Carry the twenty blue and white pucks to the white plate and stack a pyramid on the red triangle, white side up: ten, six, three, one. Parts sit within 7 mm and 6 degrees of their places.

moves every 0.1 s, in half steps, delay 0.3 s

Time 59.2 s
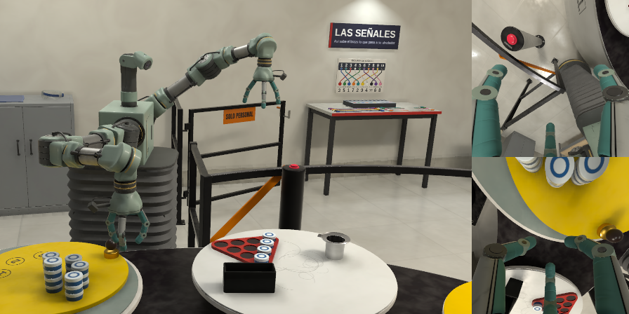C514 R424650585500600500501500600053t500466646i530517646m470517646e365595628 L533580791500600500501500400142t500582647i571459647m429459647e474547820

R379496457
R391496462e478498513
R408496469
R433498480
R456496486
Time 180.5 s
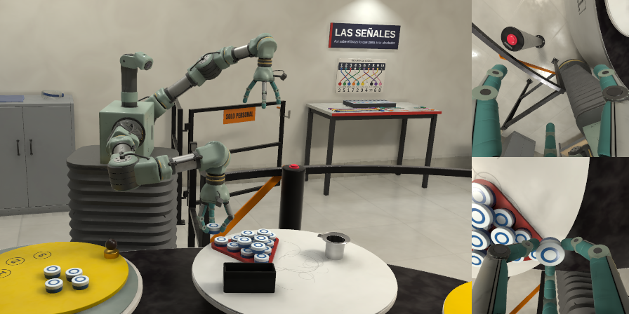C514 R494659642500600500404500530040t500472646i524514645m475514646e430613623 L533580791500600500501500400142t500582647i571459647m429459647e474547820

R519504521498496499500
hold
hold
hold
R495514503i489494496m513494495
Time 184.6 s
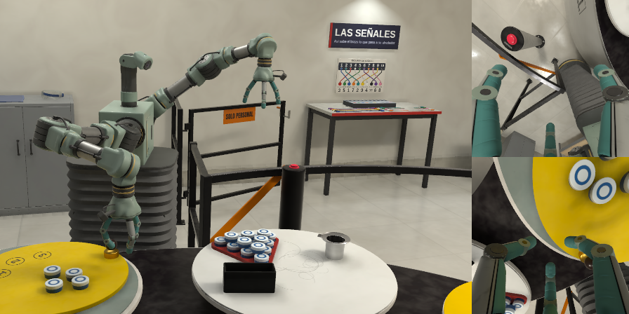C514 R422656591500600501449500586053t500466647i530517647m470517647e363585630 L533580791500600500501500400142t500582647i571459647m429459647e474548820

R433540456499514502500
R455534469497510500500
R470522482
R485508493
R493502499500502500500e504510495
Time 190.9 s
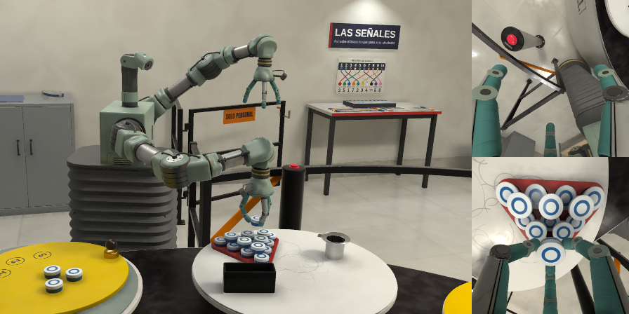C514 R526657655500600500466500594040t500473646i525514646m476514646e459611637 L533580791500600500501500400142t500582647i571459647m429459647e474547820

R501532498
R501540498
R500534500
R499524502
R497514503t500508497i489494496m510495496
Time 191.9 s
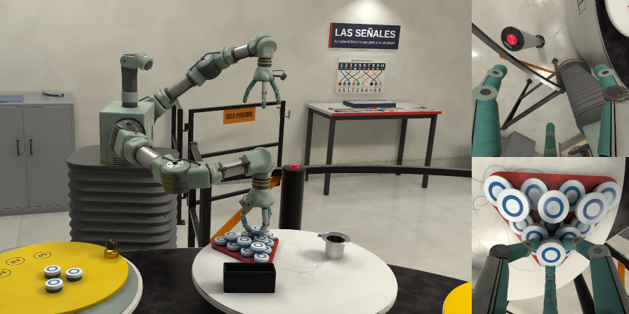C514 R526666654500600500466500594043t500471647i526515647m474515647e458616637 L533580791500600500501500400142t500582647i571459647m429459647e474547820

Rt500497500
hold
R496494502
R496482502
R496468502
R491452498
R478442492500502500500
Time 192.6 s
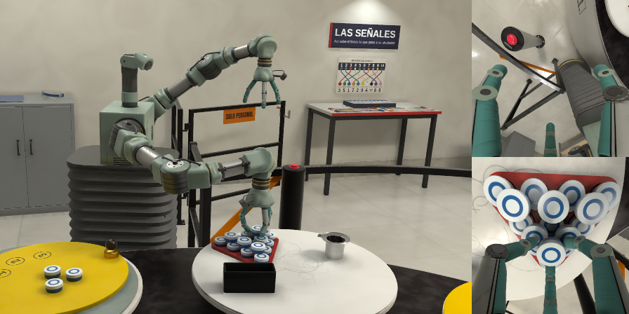C514 R526666654500600500466500594049t500467647i529517647m472516647e458616637 L533580791500600500501500400142t500582647i571459647m429459647e474547820

R449446477500504500500
R421458464500508500500t500498500i501501500m498501500
R398474450500510500500
R389484445500512500500
R385492444500512500500
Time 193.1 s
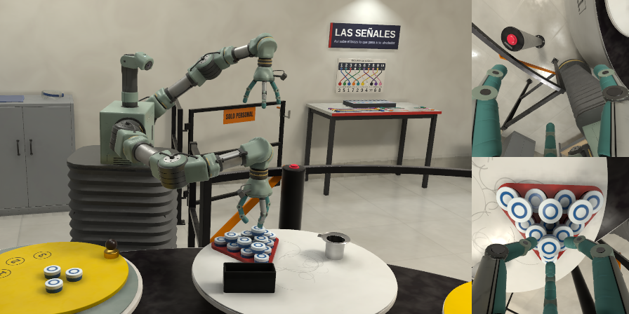C514 R521655651500600500468500595050t500467647i529517647m472516647e451610632 L533580791500600500501500400142t500582647i571459647m429459647e474547820

R385496446500514500500
R385498446500514503500
R385496444500516503500
R385496444500516500500
R385496444500516500500
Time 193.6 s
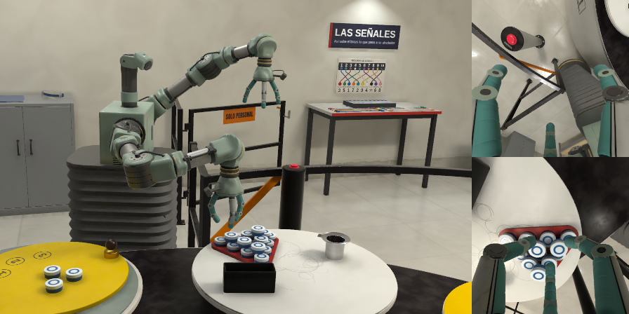C514 R495653638501600500477501597053t500465647i530517647m470517647e425607621 L533580791500600500501500400142t500582647i571459647m429459647e474548820

R385496444500516500500
R385496444502516501500
R385498444500518500500
R387498445500518500500
R387496445500518500500e400478525
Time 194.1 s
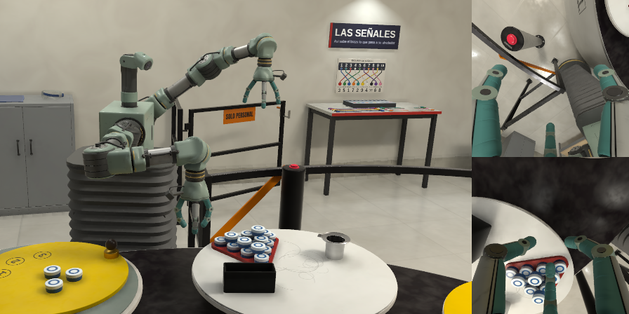C514 R469653625500600500490500599053t500465647i530517647m470517647e396598619 L533580791500600500501500400142t500582647i571459647m429459647e474548820

R385496444500516500500
R385498444500516500500
R385502444499516502500
R387506445499516502500e428488535
R387512445500516500500e433498535
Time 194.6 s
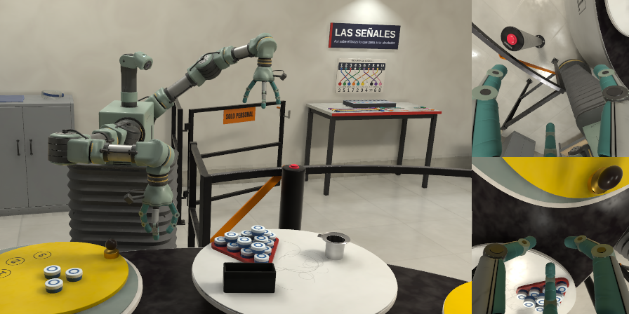C514 R443653611501600500504500600053t500465647i530517647m470517647e371592626 L533580791500600500501500400142t500582647i571459647m429459647e474548820

R387518445500514500500e440504533
R389524445500514500500e447506531
R391530446499512502500e455510528
R395536450499512502500e466514521
R409538456499510502500e472520518
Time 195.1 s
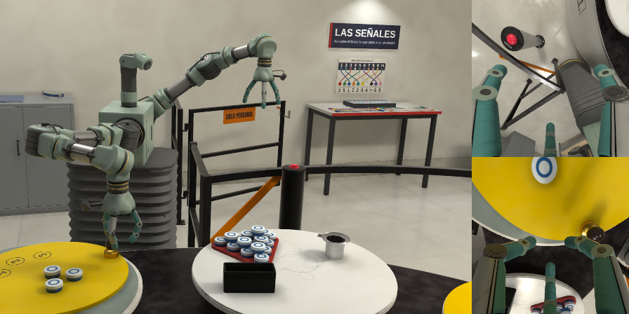C514 R417656598500600500516500599053t500465647i530517647m470517647e354591634 L533580791500600500501500400142t500582647i571459647m429459647e474548820

R425534465
R447526476500504500500
R465516486
hold
R493500499497502500500
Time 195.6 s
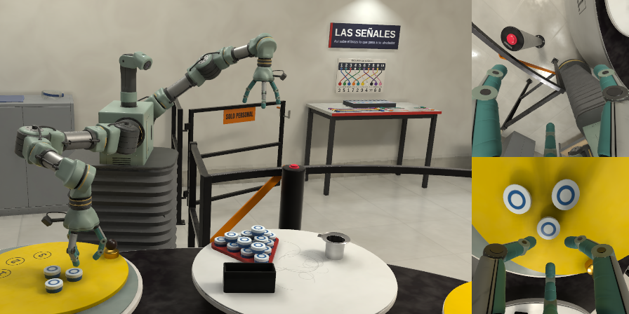C514 R396665587500600500524500597053t500465647i530518647m470517647e348595638 L533580791500600500501500400142t500582647i571459647m429459647e474548820

hold
hold
hold
R497512503
R499528504
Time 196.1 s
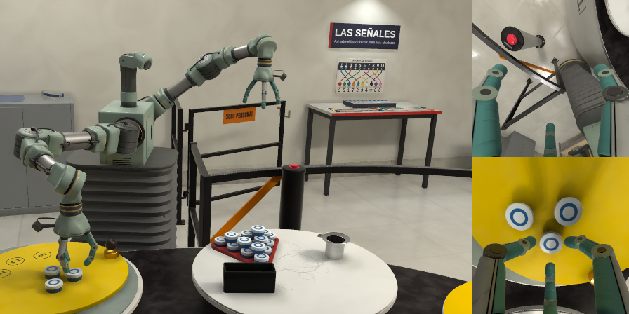C514 R393667585500600500525500597053t500465647i530518647m470517647e347596639 L533580791500600500501500400142t500582647i571459647m429459647e474548820

R499538504
R497534503
R497522503502500501500
R499512502
hold
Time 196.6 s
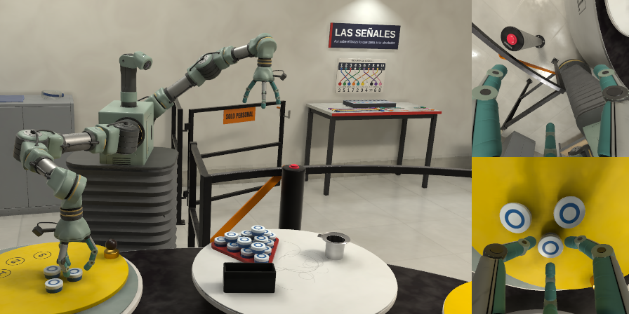C514 R393672586500600500525500597053t500465647i530518647m470517647e347599638 L533580791500600500501500400142t500582647i571459647m429459647e474548820

hold
hold
Rt500508500i493495500m508496500
Rt500502499i498498499m502499499
Rt500506499i493496498m507496498
Rt500505500i496498500m504497500
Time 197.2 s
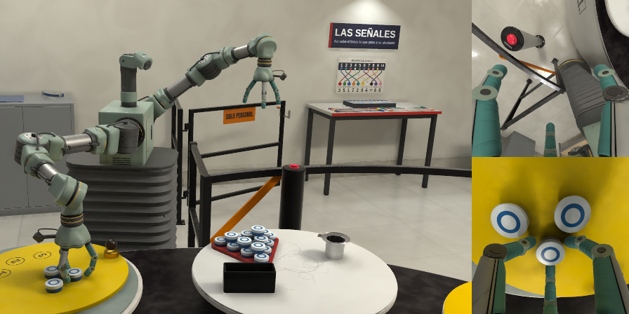C514 R393675586499600500525500597053t500466647i530517647m470517647e348600638 L533580791500600500501500400142t500582647i571459647m429459647e474548820

Rt500504501m503498501
Rt500501499i497498499m503498499
R497498503t500505497i492495496m508495496
Rt500510496i487492494m513492494
R499490502i488493495
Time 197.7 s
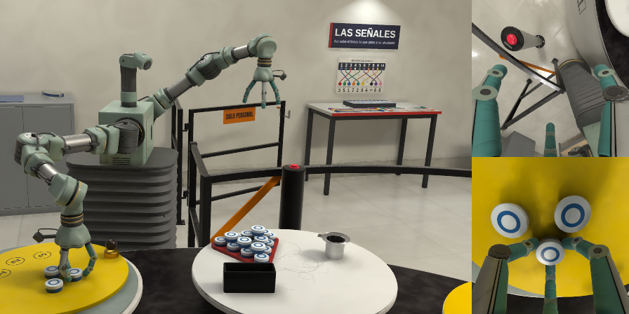C514 R393675586499600500525500597042t500471647i525515647m475515647e348600638 L533580791500600500501500400142t500582647i571459647m429459647e474548820

R499476502m512494495
R502452504
R506428505e499470504
R525416514m511493495e508462499
R553420524e516466493
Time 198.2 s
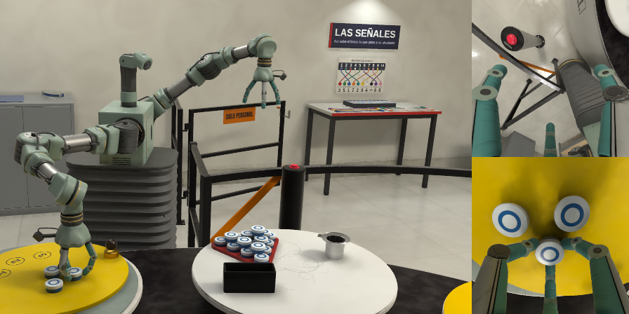C514 R393673586499600500525500597040t500471646i524514646m476514646e348597638 L533580791500600500501500400142t500582647i571459647m429459647e474548820

R581440538
R604460545
R613480550
R616492552
R616496552e566516459
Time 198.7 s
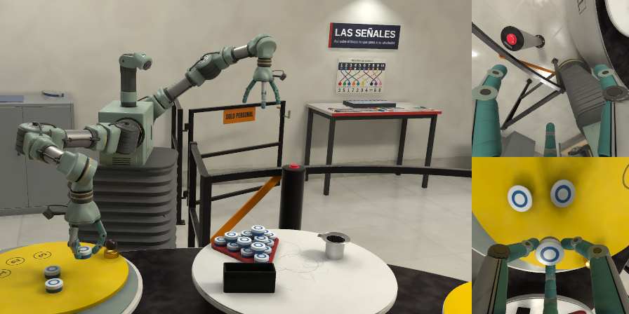C514 R404657590499600500525500597040t500471646i524514646m476514646e352590636 L533580791500600500501500400142t500582647i571459647m429459647e474548820

R616498552e576522457
R616496552
R618496553
R618496553
R619496552500500497500
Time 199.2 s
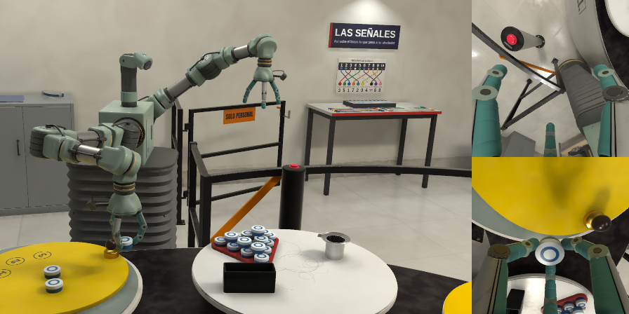C514 R431655602499600500525500597040t500471646i524514646m476514646e368593627 L533580791500600500501500400142t500582647i571459647m429459647e474548820

R617496551
R616498552
R616498552
R616498552
R616498552
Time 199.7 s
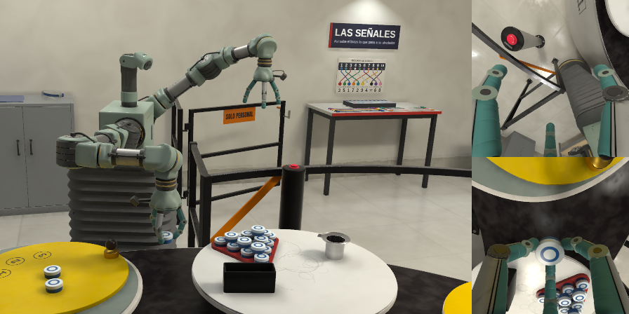C514 R459655614500600500525500597040t500471646i524514646m476514646e392597620 L533580791500600500501500400142t500582647i571459647m429459647e474548820

R616498552
R616498552
R618498553e633532527
R616498552e628520536
R616498552
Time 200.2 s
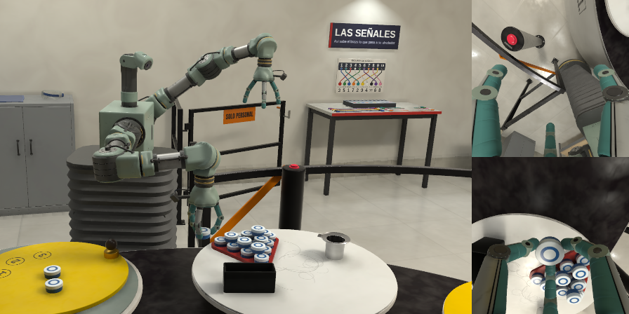C514 R487656625500600500525500597040t500471646i524514646m476514646e420607620 L533580791500600500501500400142t500582647i571459647m429459647e474547820

R606498549
R593500543
R569498533
R546498523
R525496514m510492496
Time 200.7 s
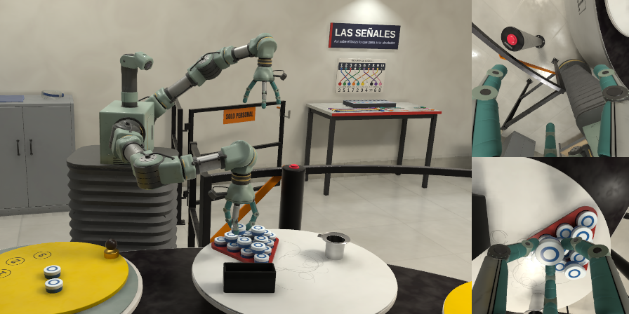C514 R514656636500600500525500597040t500471646i524514646m476514646e447610629 L533580791500600500501500400142t500582647i571459647m429459647e474547820

hold
hold
hold
hold
R497514503
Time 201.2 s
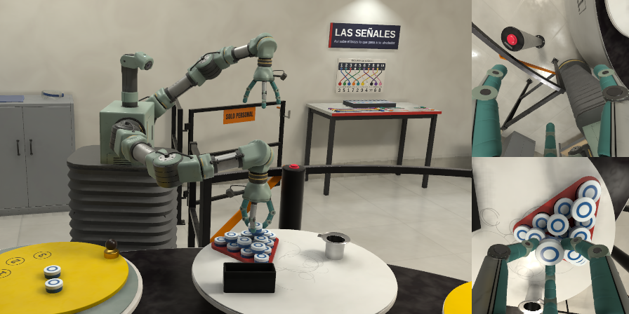C514 R523657640500600500525500597040t500471646i524514646m476514646e453610633 L533580791500600500501500400142t500582647i571459647m429459647e474547820

R497532503
R497542503
R497536503
R497524503
R497514503500500500500t500507497i492495497m508495497
Rt500503499i497498499m503498499
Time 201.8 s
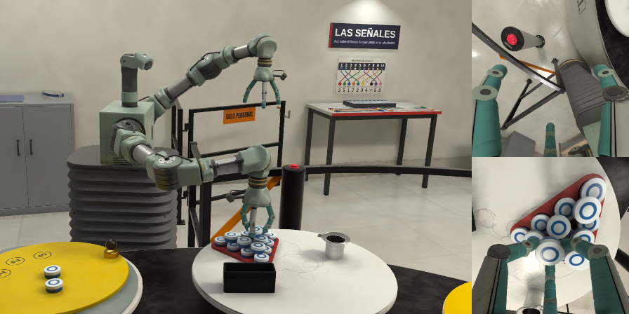C514 R523663640500600500525500597040t500471646i524514646m476513646e453614633 L533580791500600500501500400142t500582647i571459647m429459647e474547820

Rt500499500i501500500m499500500
Rt500498500i502501500m498501500
R499498502t500498500i502501500m498501500
hold
R499494502t500499500
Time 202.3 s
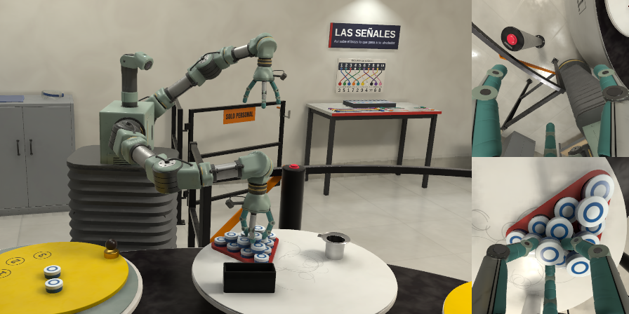C514 R523666640500600500525500597044t500469646i525514646m474515646e453615633 L533580791500600500501500400142t500582647i571459647m429459647e474547820

R497482503
R496466502
R486450498i501501500
R472440492m499501500
R442446482i502501500
R411458471t500498500i503502500m498502500
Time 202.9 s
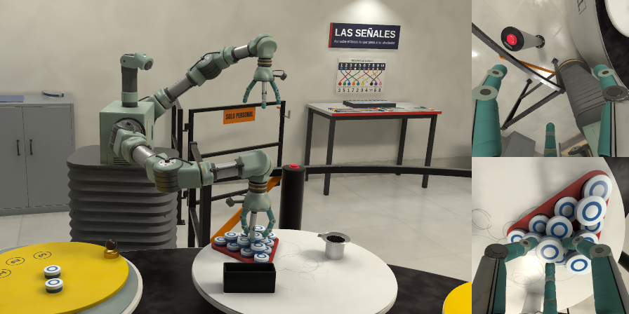C514 R523662640500600500525500597046t500468646i526515646m473515646e453612633 L533580791500600500501500400142t500582647i571459647m429459647e474547820

R387476463
R378486458m498501500
R375494459
R376496460
R376496460
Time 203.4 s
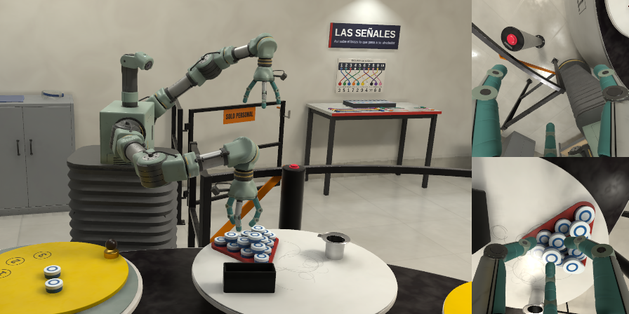C514 R506653634501600500525500597052t500466646i529517646m471517646e434608624 L533580791500600500501500400142t500582647i571459647m429459647e474547820

R376496460
R375496459
R375498459
R375498459e380472511
R375496459
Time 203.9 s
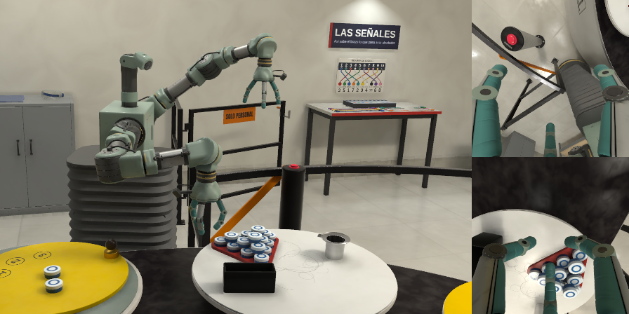C514 R477653624500600500525500597053t500466646i530517646m470517646e404602619 L533580791500600500501500400142t500582647i571459647m429459647e474548820

R375496459
R375496459
R375496459
R376496460e407482541
R376498457e413488544
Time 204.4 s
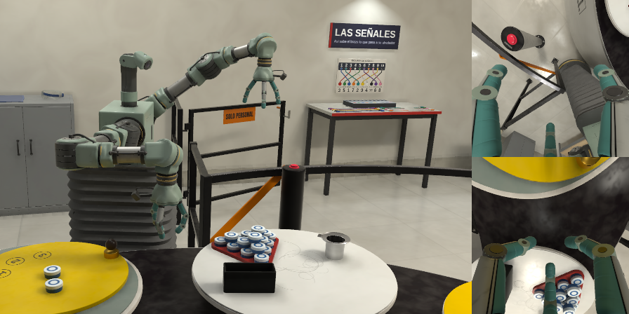C514 R448653614500600500525500597053t500466646i530517646m470517646e375595624 L533580791500600500501500400142t500582647i571459647m429459647e474547820

R376500457e418492546
R376504457e426492547
R376510460e435494545
R378518461e442498543
R379524460e451500539
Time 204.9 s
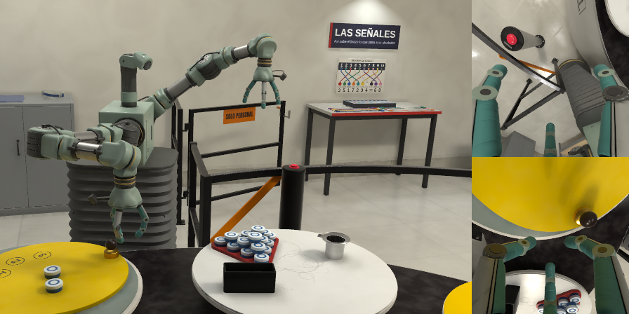C514 R420653604500600500525500597053t500466646i530517646m470517646e354592635 L533580791500600500501500400142t500582647i571459647m429459647e474548820

R381532461e457510534
R385536462e464516530
R400538467e473518522
R416536472e481518516
R442526482e491514508
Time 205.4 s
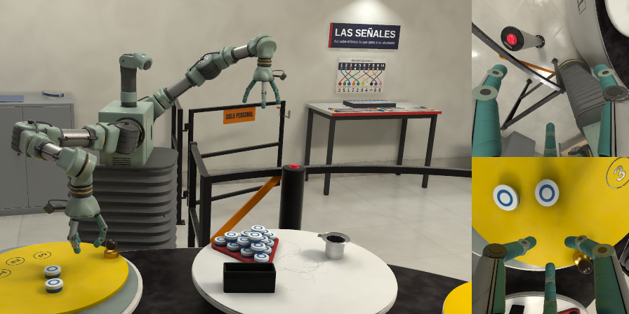C514 R392659594500600501525499597053t500466646i530517646m470517646e341593644 L533580791500600500501500400142t500582647i571459647m429459647e474548820

R462516489e495512503 Le501500496
R483506496
hold
hold
hold
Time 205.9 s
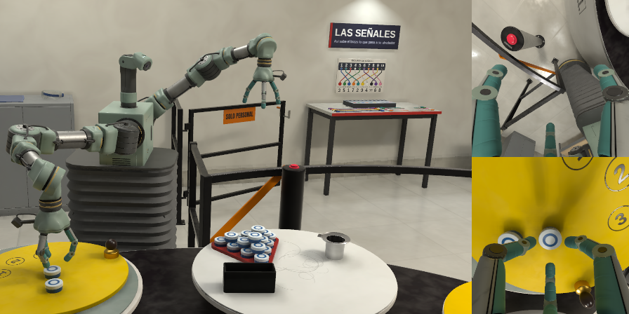C514 R377666588500600500525499597053t500466646i530517646m470517646e338596647 L533580791500600500501500400142t500582647i571459647m429459647e474548819

hold
R497514503
R497530503
R497540503
R497534503
R499524502499500502500
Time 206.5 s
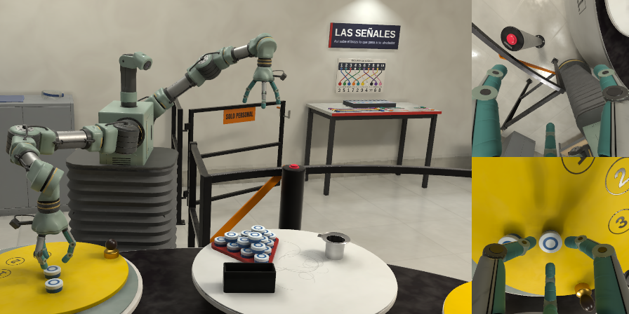C514 R376668588500600500525500597053t500466646i530517646m470517646e338597647 L533580791500600500501500400142t500582647i571459647m429459647e474548819

R499512502
R499504502
hold
hold
Rt500503500i498498500m503499500
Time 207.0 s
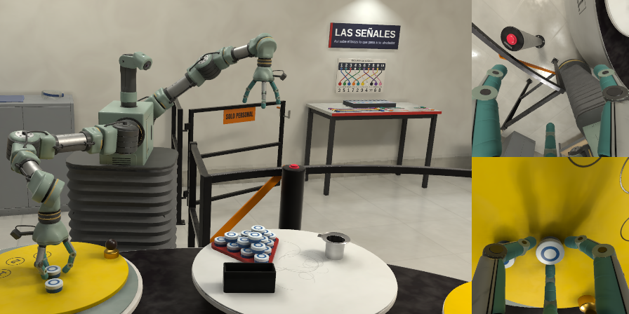C514 R376675588499600500525500597053t500466646i530517646m470517646e338601646 L533580791500600500501500400142t500582647i571459647m429459647e474548819

Rt500511500i491495500m510495500
hold
Rt500501500i498499500m502499500
Rt500503498i494497497m506496497
Rt500508496i489494495m511493494
R499496502t500510496i488493495m513492494
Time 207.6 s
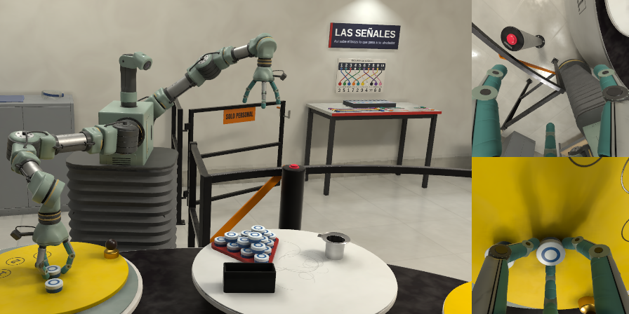C514 R376675588499600500525500597042t500472647i526515647m475515647e338601646 L533580791500600500501500400142t500582647i571459647m429459647e474548819

R499484502m512493495
R500468503500498500500
R508440507500492500500e502472501
R522420514500484500500e504458501
R547416525500478500500
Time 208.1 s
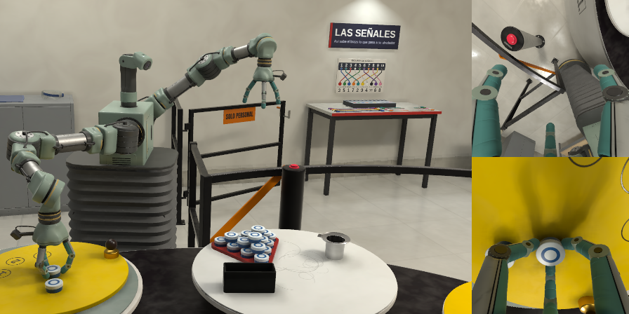C514 R376674588499600500525500597040t500472646i525514646m476514646e338599646 L533580791500600500501500400142t500582647i571459647m429459647e474548819

R574428537501474498500
R594450547501470498500
R606472551501466498500
R612488554500462500500e541498464
R612494554500462500500
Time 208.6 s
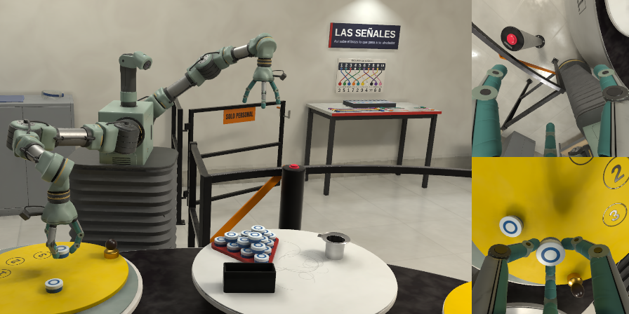C514 R387658593499600500510500599040t500472646i525514646m476514646e341589645 L533580791500600500501500400142t500582647i571459647m429459647e474548820

R612496554501460498500
R612496554501460498500
R610498553501458498500e571508451
R610498553500458500500e577512450
R609498551500458500500e584514451
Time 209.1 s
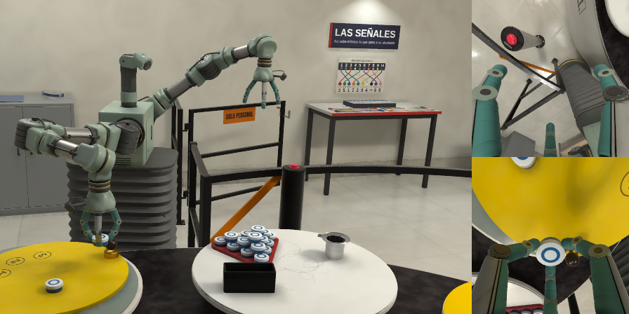C514 R413656605499600500480500598040t500472646i525514646m476514646e352588636 L533580791500600500501500400142t500582647i571459647m429459647e474548819

R606498551500458500500e589510455
R606498551501458498500e595518457
R606498551501458498500
R608496553501458498500
R608498553500458500500
